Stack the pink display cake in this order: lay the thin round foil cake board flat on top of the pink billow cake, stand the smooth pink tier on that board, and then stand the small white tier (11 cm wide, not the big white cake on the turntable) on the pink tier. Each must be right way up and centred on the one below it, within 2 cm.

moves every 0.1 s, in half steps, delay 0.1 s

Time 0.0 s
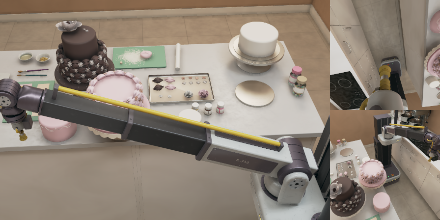C544 R385742468500600500494500600040e408702468

hold
R513508512
R536520529
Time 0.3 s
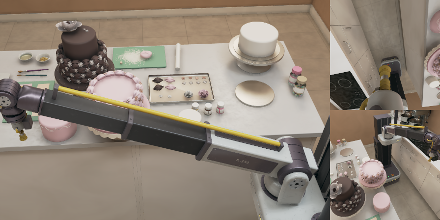C544 R385742468500600500494500600040e408702468

R563532550
R580538563
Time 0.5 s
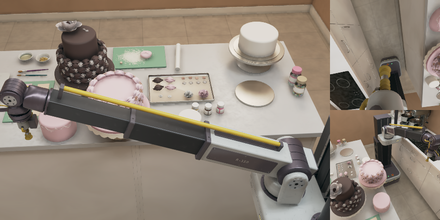C544 R392746474500600500494500600040e415706473

R592540571500498500500
R597538575500496500500
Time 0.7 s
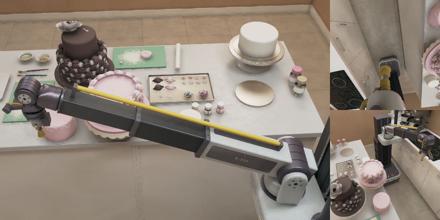C544 R401750481500600500493500600040e425710480

R597534575500494500500
R597532574500494500500
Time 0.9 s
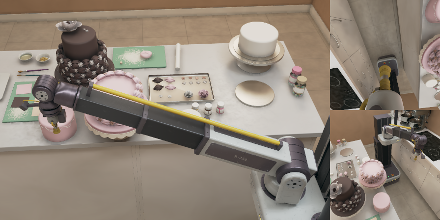C544 R412754489500600500491500600040e435714487

R599530575500494500500
R599528575502494499500
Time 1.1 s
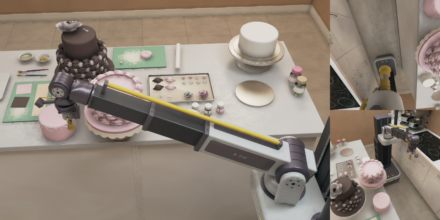C544 R419757495500600500490500599040e440716490

R599528573502494499500
R598528571500494500500
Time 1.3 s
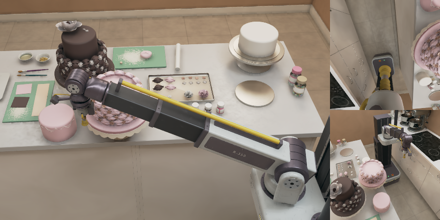C544 R430760502500600500487500599040e451719497

R599526573500492500500
R602526576501492497500
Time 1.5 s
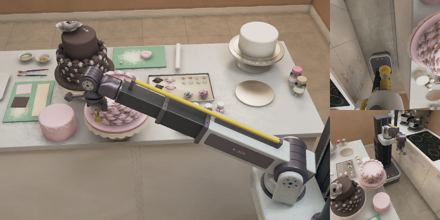C544 R443763512499600500484500599040e466723506

R599526575501492497500
R599528575500492500500
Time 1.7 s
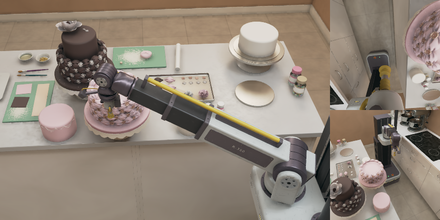C544 R451765518500600500482500598040e471724509

R599528573500492500500
R599528575500492500500
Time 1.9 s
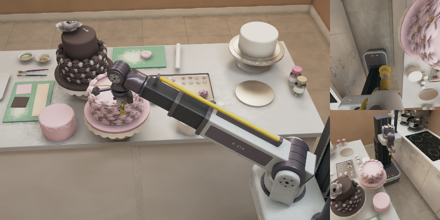C544 R464769527500600500478500598040e486729518

R599528575502492499500
R599528573502492499500
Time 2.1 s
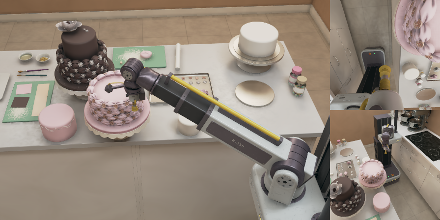C544 R475772535500600500475500597040e496732525

R599528573502492499500
R599530575500490500500
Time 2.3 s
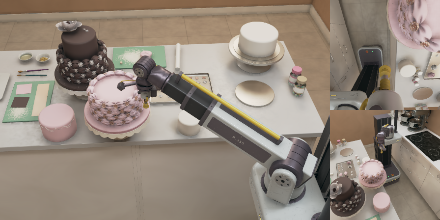C544 R485775542500600500473500596040e506735530

R597530575500490500500
R597530574500492500500
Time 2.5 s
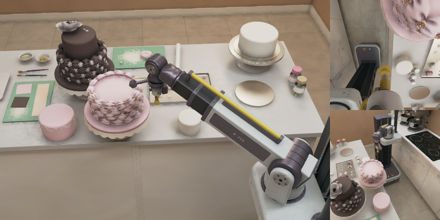C544 R496778550499600499469500595040e515738537

R597530574502492499500
R599532573502492499500
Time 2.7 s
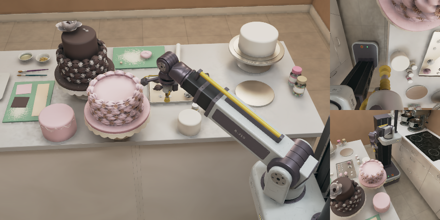C544 R506781558499600500466500594040e524740543

R597532575501492497500
R597532575501492497500
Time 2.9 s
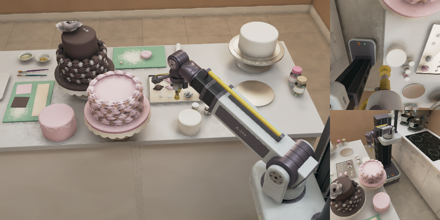C544 R516785566500600500463500593040e533743548

R597530575500492500500
R599532575500492500500
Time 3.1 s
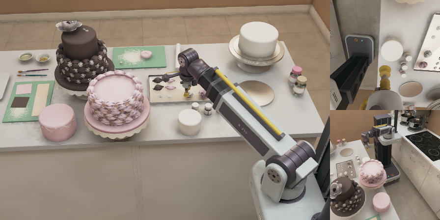C544 R527788574500600499461500592040e542746555

R597530574502494499500
R597532574502494499500
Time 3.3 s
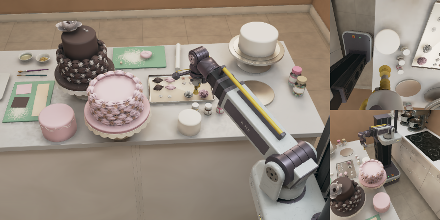C544 R537791581499600500458500591040e550749561

R599532575502494499500
R597530575502494499500
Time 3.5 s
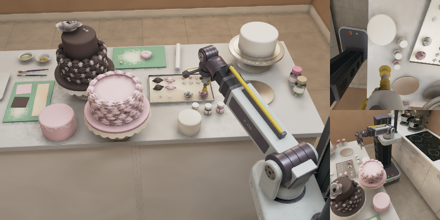C544 R545794587499600500457500590040e554750564

R597530575499494498500
R597530574
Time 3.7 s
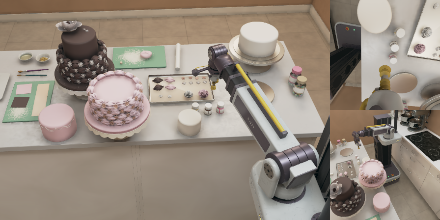C544 R558798597499600500454500589040e567754574

R599532573502496499500
R597530574502496499500
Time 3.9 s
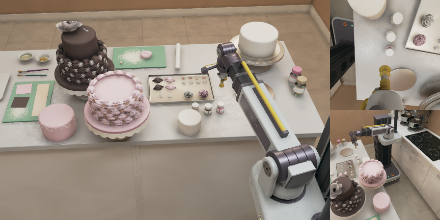C544 R568801604499600500453500588040e575757581

R597532575
R597534574
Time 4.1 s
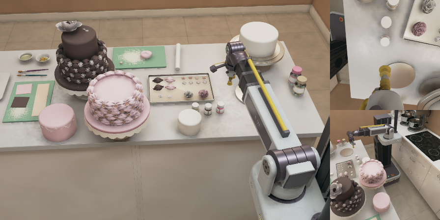C544 R576804610499600500452500588040e580758584

R596536572
R596540572
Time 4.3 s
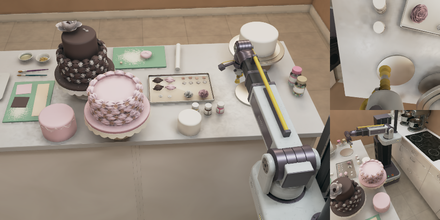C544 R586808618499600500452500588040e588761592

R592548571
R588556568
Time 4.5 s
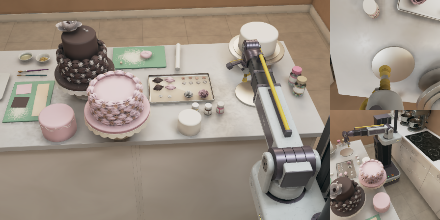C544 R599813627499600500452500588040e600767602

R576562558
R559564545
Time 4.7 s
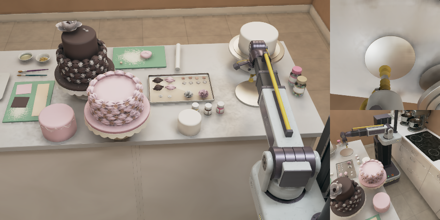C544 R606818632499600500452500588040e604769606

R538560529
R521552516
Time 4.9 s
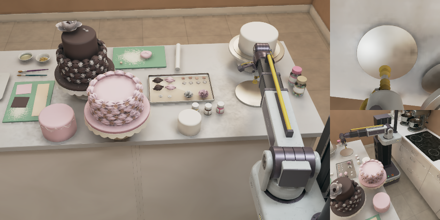C544 R611825637499600500452500588040e610775611

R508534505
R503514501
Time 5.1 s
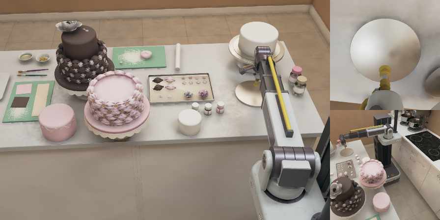C544 R613831638500600500452500588040e612781613

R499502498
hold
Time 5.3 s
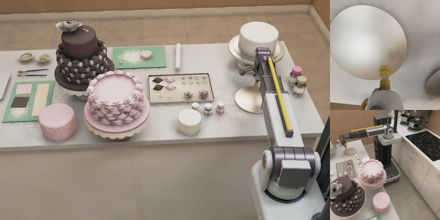C544 R613831638500600500452500588040e612782613

hold
R494500466
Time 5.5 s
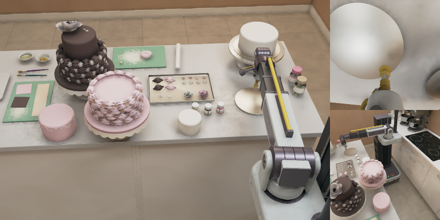C544 R613831638500600500452500588040e612782613

R491500433
R491498427
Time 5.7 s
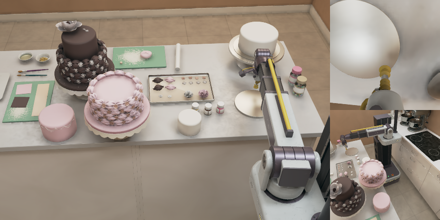C544 R612831633500600500452500588040e612782611

R492498448
R495500474
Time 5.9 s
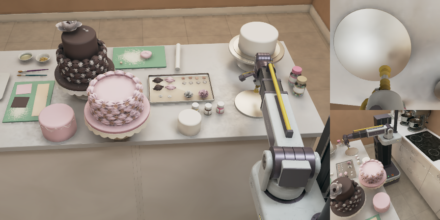C544 R611831626500600500452500588040e611782602

hold
hold
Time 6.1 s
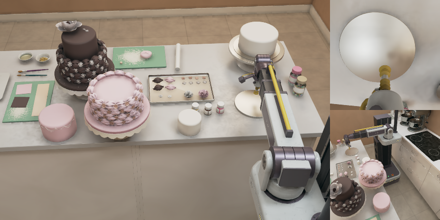C544 R611831624500600500452500588040e610781599

hold
R499522485500500500460
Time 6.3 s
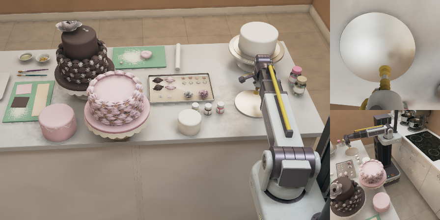C544 R611831624500600500452500588040e610781599

R498544471
R496550472
